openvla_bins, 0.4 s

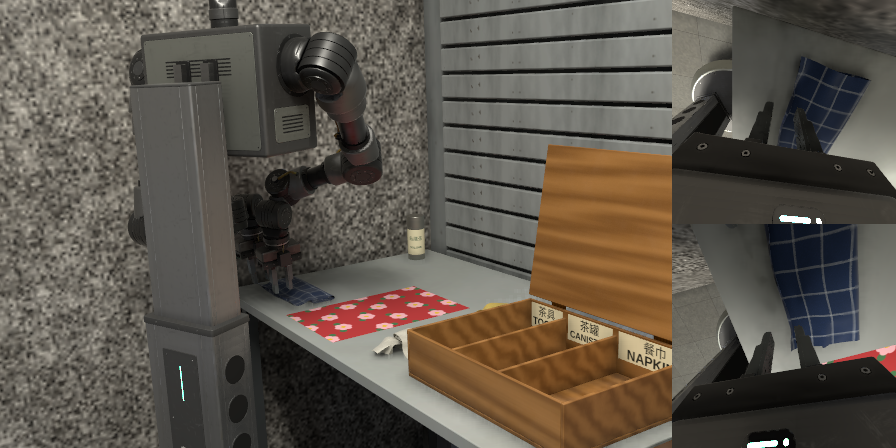R -144 167 2096, 8 92 38, 87 -25 43, 30. L -212 150 2215, 16 95 26, 86 -26 44, 30. Base. Camera 639, -6 -98 -21

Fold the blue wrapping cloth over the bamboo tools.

148 104 128 118 124 140 69 137 103 127 122 126 141 69 128 128 128
